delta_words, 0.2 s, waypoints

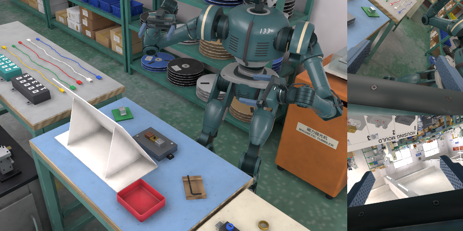R -63 591 1398, -27 29 -92, 95 -6 -30, 110. L 302 699 1175, -76 23 61, 50 -40 77, 110. Base. Camera 956, 1 58 82, 100 -2 0

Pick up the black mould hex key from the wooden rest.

R left 3 down 2 near 1 tipaway 0 L left 3 down 1 near 1 tipaway 0 B529484464
